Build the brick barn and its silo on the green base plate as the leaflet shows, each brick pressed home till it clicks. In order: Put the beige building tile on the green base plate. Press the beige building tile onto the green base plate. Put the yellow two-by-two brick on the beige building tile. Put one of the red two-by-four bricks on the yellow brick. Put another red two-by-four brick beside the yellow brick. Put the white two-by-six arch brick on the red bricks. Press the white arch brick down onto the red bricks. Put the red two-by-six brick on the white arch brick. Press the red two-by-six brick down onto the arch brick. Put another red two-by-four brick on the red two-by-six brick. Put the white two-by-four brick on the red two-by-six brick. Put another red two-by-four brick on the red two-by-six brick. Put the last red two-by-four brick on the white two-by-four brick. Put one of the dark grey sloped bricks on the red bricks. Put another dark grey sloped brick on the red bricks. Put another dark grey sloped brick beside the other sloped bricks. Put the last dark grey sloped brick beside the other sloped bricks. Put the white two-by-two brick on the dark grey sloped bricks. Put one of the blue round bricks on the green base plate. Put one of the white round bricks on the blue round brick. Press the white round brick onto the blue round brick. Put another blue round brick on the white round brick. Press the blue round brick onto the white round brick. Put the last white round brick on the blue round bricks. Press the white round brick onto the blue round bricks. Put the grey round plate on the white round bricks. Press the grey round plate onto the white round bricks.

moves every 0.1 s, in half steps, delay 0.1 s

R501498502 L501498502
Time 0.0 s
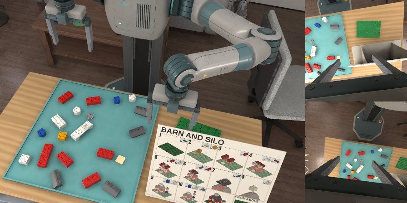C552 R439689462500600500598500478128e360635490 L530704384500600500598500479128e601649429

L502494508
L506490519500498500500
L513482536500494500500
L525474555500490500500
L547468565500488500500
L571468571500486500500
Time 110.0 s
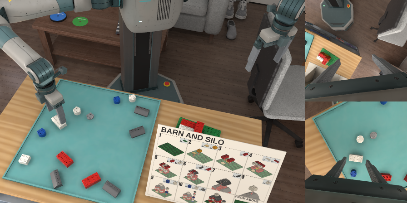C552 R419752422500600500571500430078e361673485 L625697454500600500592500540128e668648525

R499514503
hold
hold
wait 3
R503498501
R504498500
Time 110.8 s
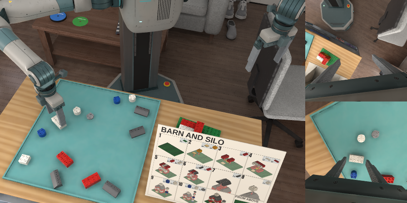C552 R418755422500600500571500430078e361674484 L625697454500600500592500540128e668648525

hold
hold
hold
hold
R499510503
R499524503
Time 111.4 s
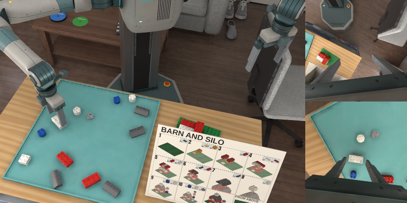C552 R419755422500600500571500430078e361674484 L625697454500600500592500540128e668648525

R499532503502500499500
R500534504
R501526502
R501518502
hold
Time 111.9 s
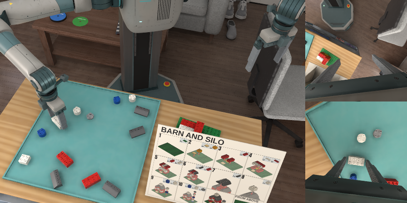C552 R419761422500600501571500430078e362675483 L625697454500600500592500540128e668648525

R501502502
R501500502
R501498502498500501460
R501498502498500501460
R501498502500500500460
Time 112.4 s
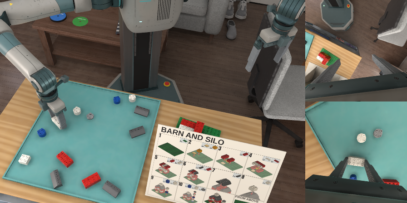C552 R419762422500600500571500430063e362675483 L625697454500600500592500540128e668648525

R501498502500500500490
R501498502500500500490
R501498502500500500490
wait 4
R499484503
R502470504
R517444502500502500500
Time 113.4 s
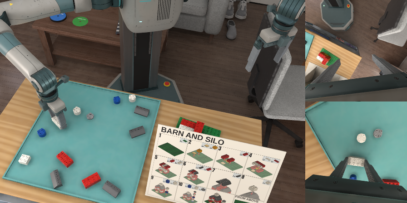C552 R419762422500600500571500430063e362675483 L625697454500600500592500540128e668648525

R540428503500506500500e509476484
R574424505500512500500
R601432506500518500500
R622448506500526500500
R633462505500532500500e566466407
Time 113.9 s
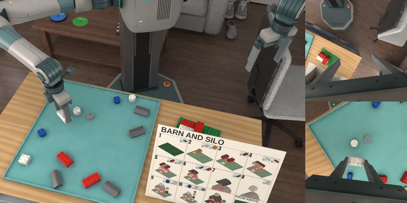C552 R429749423500600500567500426063e365671478 L625696454500600500592500540128e668648525

R637472505500534500500e578466401
R640478506499536498500e584466404
R640480506501536497500e591472405
R639482504501538497500e600474407
R640482501499536498500e608472409
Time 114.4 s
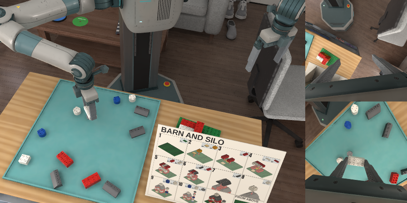C552 R457743424499600500547500412063e380664459 L625697454500600500592500540128e668649525

R640484501499536498500e615474414
R640484501499536498500e621476420
R639482499499538498500e624478427
R639482499499538498500e628480434
R640484497499538498500e632482442
